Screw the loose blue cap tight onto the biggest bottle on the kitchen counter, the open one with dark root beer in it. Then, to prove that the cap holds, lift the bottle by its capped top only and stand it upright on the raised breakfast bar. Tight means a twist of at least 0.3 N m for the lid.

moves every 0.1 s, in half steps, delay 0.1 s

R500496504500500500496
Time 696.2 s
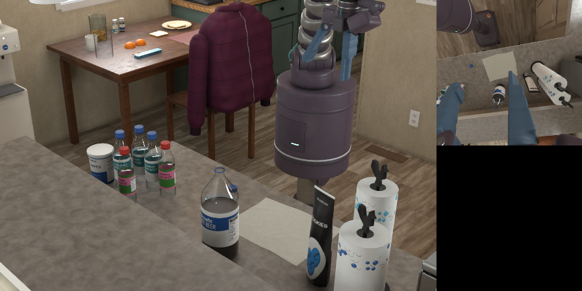C527 R586651652500600500571500429116e583566710

R492506511500498500500
R481524521500494500488
R463544534500490500500
R448560544500488500491
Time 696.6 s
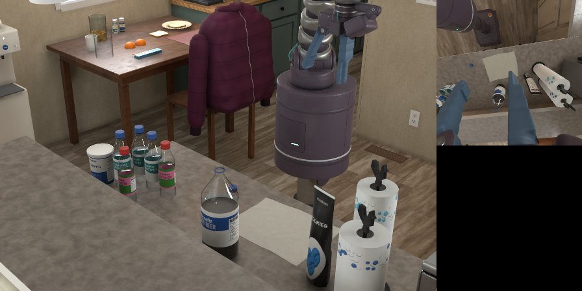C527 R582657655500600500574500432103e580566713

R439570553500486500500
R437576554498484501492
R439574553498484501500
R439574553501484502491
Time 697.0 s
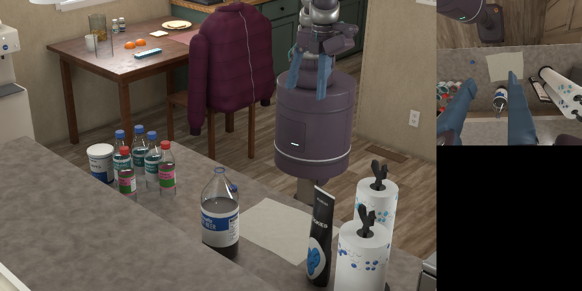C527 R568674666501600500581499441086e569569720

R440574550501484502500
R437576554501484502492
R439572553499484503500
R439574553498484501491
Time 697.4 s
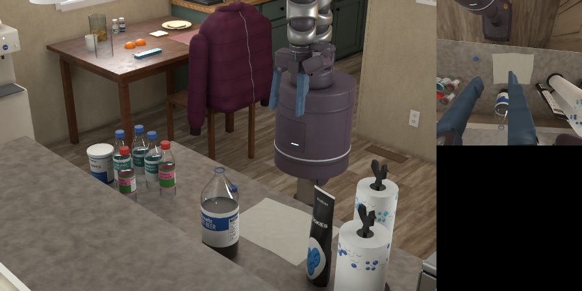C527 R555692677501600500588499452069e557576724

R439574553501484502500
R439574553501484502496
R440574550499484503500
R439574553499484503500
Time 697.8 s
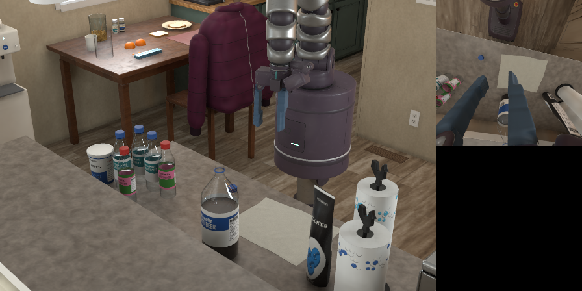C527 R542709688501600500593499463056e545585726

R437576554501484502500
R438578551501484502500
R441578547499484503500
R446582547499484503500
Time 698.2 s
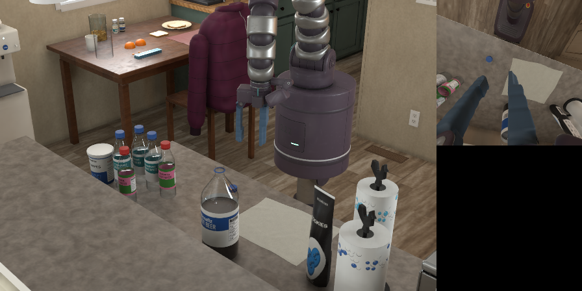C527 R529727699501600500597499475056e531596727

R450586543499482503500
R454590541499482503500
R459596534499484503500
R468598525498486505500
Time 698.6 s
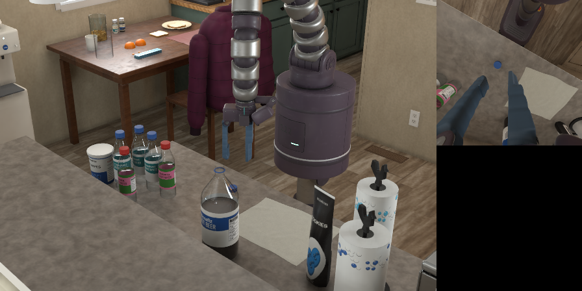C527 R519748707502600501599498488056e518612723

R479586517498488505500
R492564511500490504500
R496534504
R498512501497498504500
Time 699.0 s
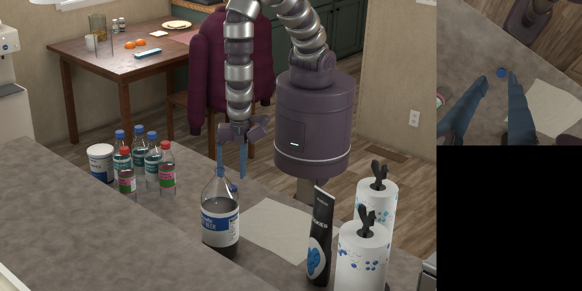C527 R516763710502600501600498496056e515625715

hold
hold
hold
hold
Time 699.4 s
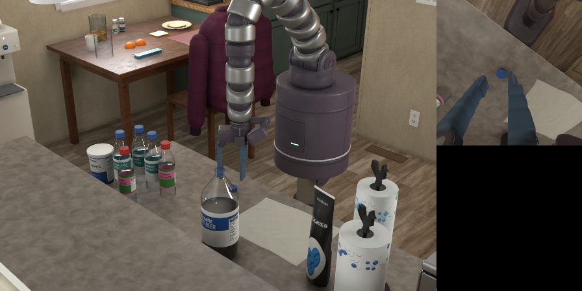C527 R516763710501600500600499496056e516625715

R500496500
R498494501
hold
hold
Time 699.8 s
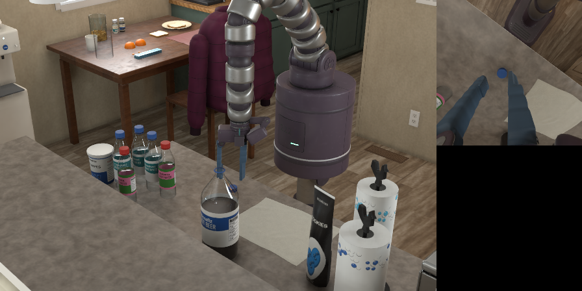C527 R515763710500600500600500496056e515625715

hold
R500514500
R500532500
R500546500
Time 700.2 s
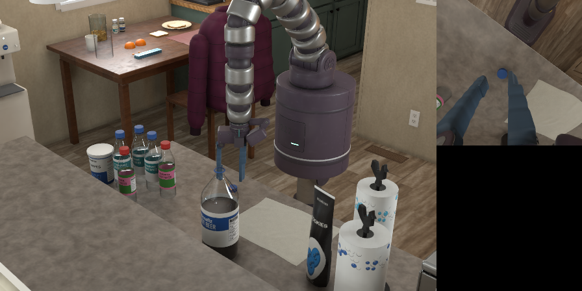C527 R515767709501600500600499496056e515628713

R501548502
R501536502
R503522501
R504510503
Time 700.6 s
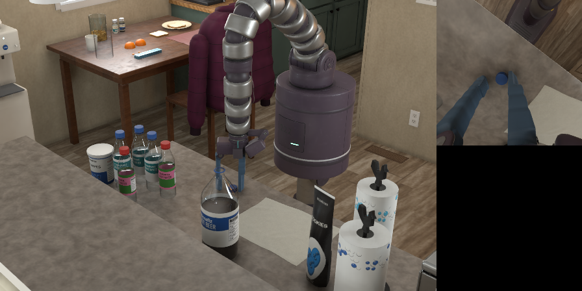C527 R515775709501600500600499496056e514637708

hold
hold
R501500502500500500460
R501500502500500500460
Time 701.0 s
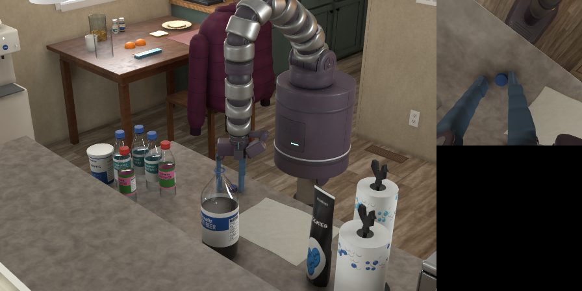C527 R515776709500600500600500496053e515637708

R501500502500500500460
R501500502500500500463
hold
hold
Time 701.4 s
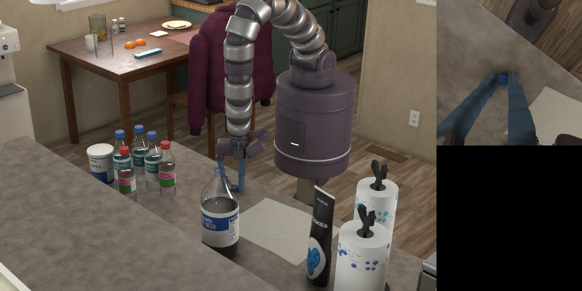C527 R515776709501600500600499496030e514637708

hold
hold
R501494502
R501482502e504484496
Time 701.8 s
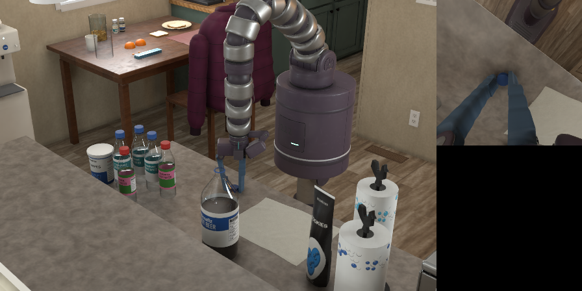C527 R515775709500600500600500496030e515637708

R504464503e503468496
R504456503e499458498
R501458502e497462499
R501470502e497474499
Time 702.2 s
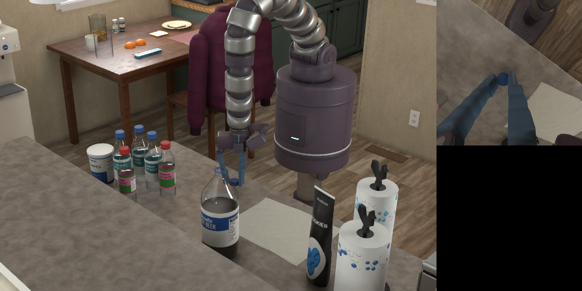C527 R515767709501600500600499496030e515629707

Re499488498
hold
hold
hold
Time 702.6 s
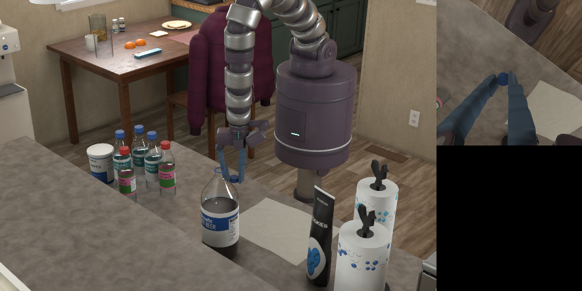C527 R515766709501600500600499496030e515627707

hold
R502476495500490500500
R499454485500478500500
R495438471501460502500
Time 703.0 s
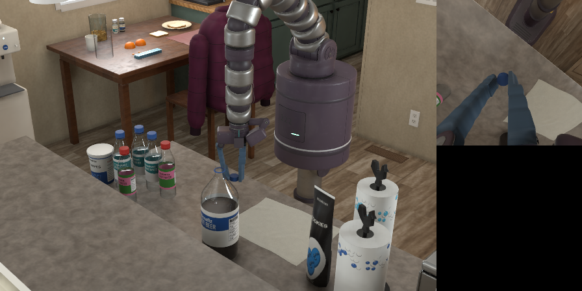C527 R515761708500600499600500504030e515623709

R491430460501446502500e479444548
R490424445502434499500e484448539
R491424433502428499500e495456525
R488422423501426502500e504464513
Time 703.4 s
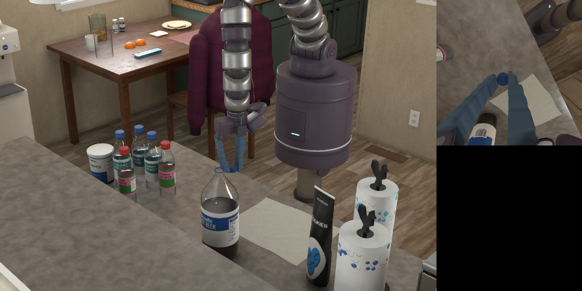C527 R512746696501600499588500548030e512611718

R488422419501424502500e511472504
R486420418501424502500
R484422419502426504500
R485422420500426504500
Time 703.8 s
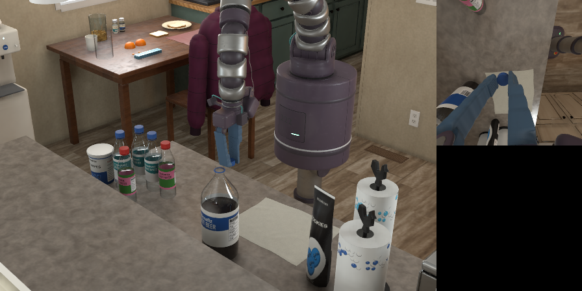C527 R509729679502600500548499587030e514606719

R486422420500424504500
R486420420500424504500
R485422420500426504500
R485424420500424504500
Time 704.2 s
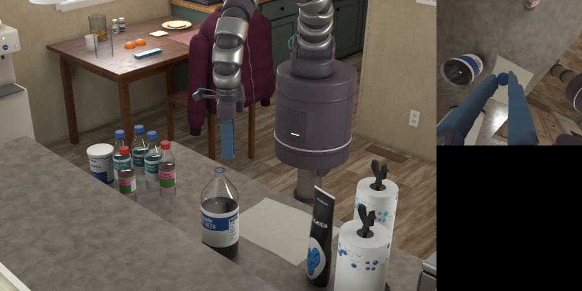C527 R505713662502600500495500600030e522601708

R484426419500422504500
R482434415501426506500
R483450417501432506500
R486464424500442504500
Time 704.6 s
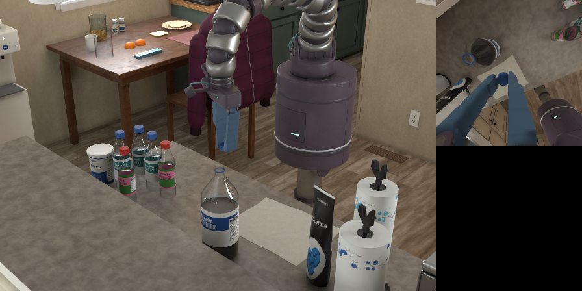C527 R501699644501600501444500583030e531601689

R492480448499462503500
R496490470496478502500
R498490479496486502500e492494488
R496490479498488501500e480488488
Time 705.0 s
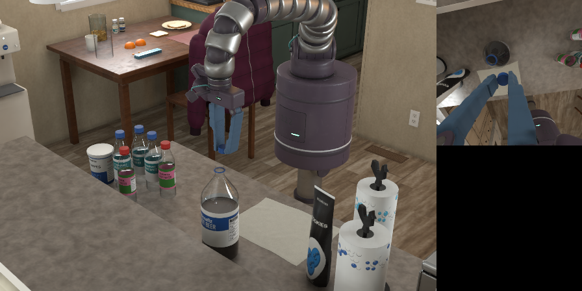C527 R500697635499600500428499569030e533603681

R493492481499488498500e474494488
R490490480497490499500e472494494
R492492484497490499500e470500495
R491494487499490498500e470514495
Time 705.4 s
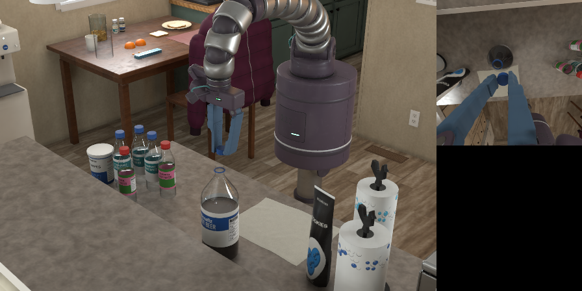C527 R498696630498600501422498563030e529601678

R492496484499490498500e468528498
R498500483498488496500e468536498
R503504487498490496500e474536497
R503500487498492496500e480534496
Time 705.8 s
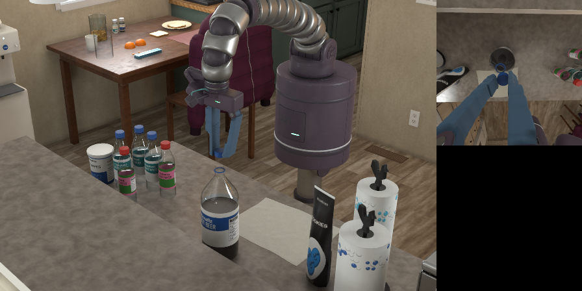C527 R498696626499600501417498556030e524607677

R498502483499490498500e480548488
R496500482499490498500e475564486
R496498484497492499500e475572486
Re481560489
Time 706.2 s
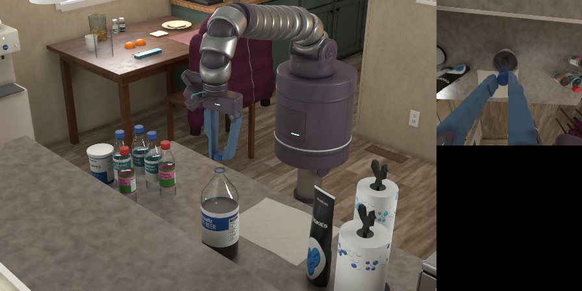C527 R497696622499600500414499550030e520618675

R501500502499498498500
hold
hold
R503498505
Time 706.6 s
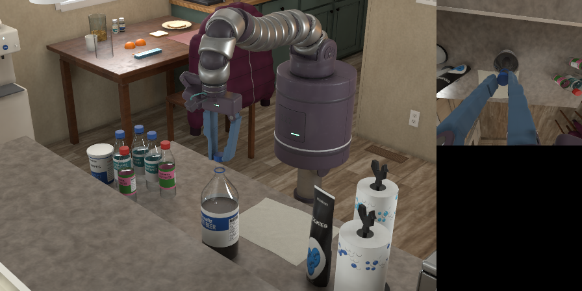C527 R497697621500600500413500550030e518622675

hold
R501498506
R501504506e499494498
R499510507e500488504
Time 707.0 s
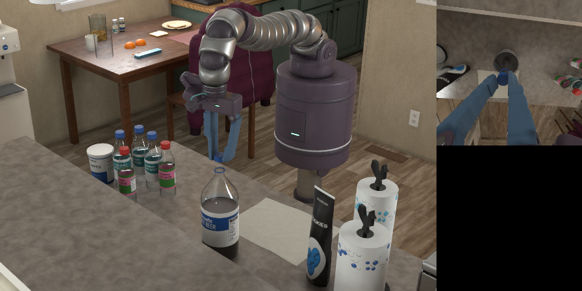C527 R497698622500600501413500550030e518621675

R500510504e500490504
R503508505e502492504
R500504504
hold
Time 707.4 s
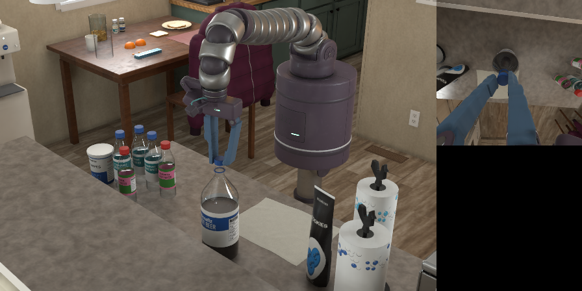C527 R497700622500600500413500550030e519619676

hold
hold
hold
hold
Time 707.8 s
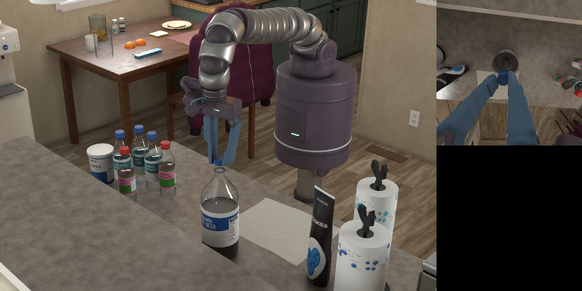C527 R497700622500600500413500550030e519619676

R503496505
R502496508
hold
R502496504
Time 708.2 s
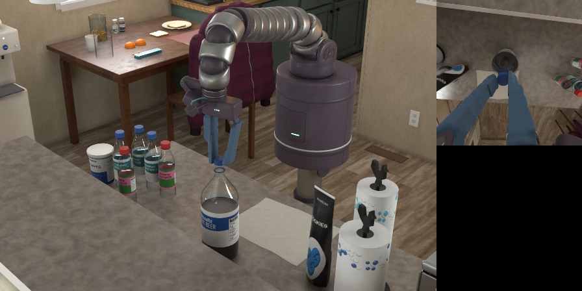C527 R497700623500600500413500550030e519617677

hold
hold
R500496500
R501496497
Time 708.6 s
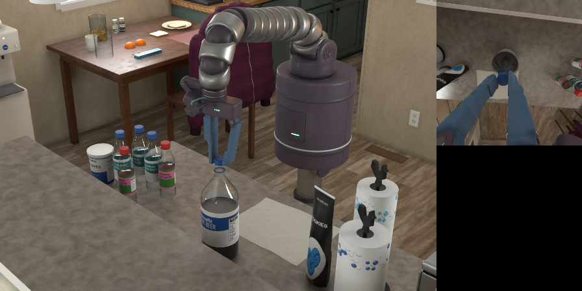C527 R497700623500600500413500550030e519618676

R501498497
hold
R499496503
hold
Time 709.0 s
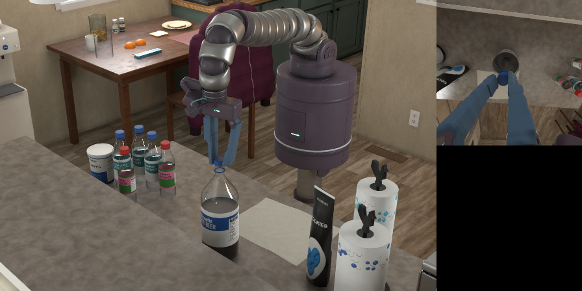C527 R497700622500600500413500550030e519620676

hold
hold
R499504503
R500512504
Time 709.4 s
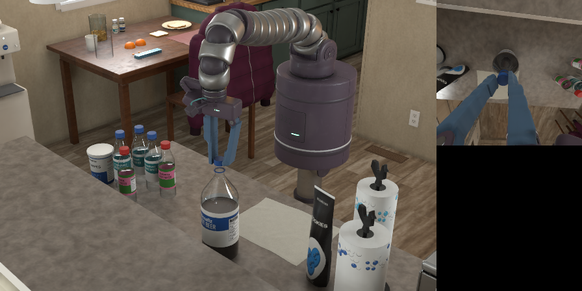C527 R497701622500600500413500550030e518620676

R500514504
R500510504
R502508504
hold
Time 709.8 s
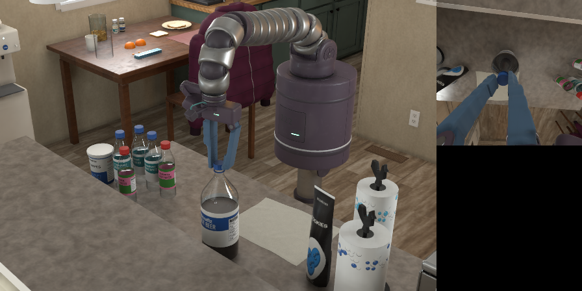C527 R497704622500600500413500550030e518620676

hold
hold
R503500505499522498500
R506500508500548500500
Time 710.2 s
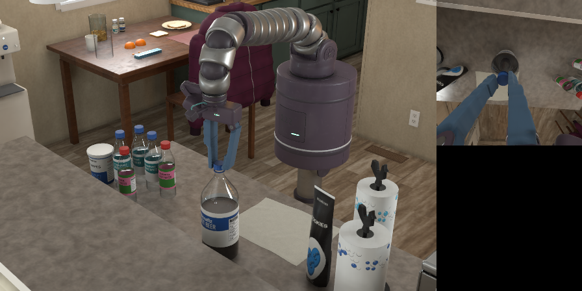C527 R497704622500600500416500555030e519619676

R509502509500574500500
R512502510499592498500
R513504507499600498500
R514504506500602500500
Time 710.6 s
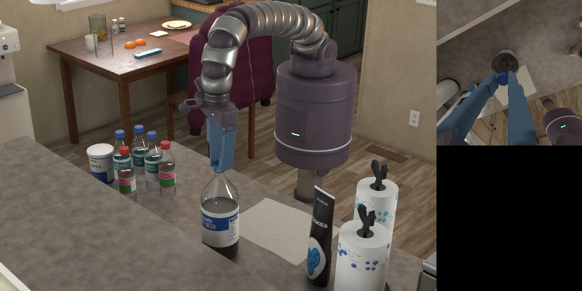C527 R499704624500600500466500594030e522613676

R515504504500600500500
R514506502498600501500
R514506497498602501500
R513508496498602501500
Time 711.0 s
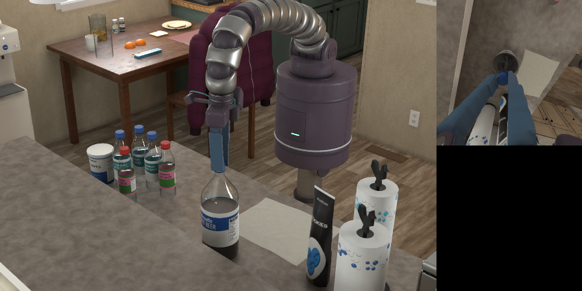C527 R502704623500600500540500592030e526610674

R513508494498604501500
R509510491498602501500
R506510490498600501500
R505512488498602501500
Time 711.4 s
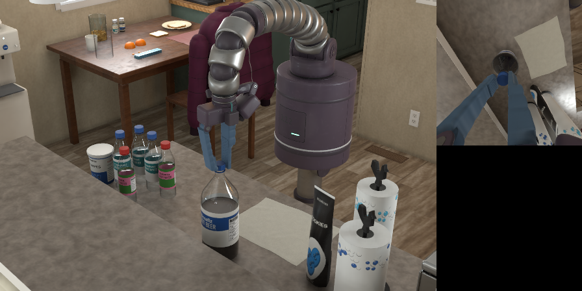C527 R503704621500600500592500538030e528611672

R503512487498602501500e513522482
R501514488498602501500e515524481
R499514489499602503500
R497516490499602503500
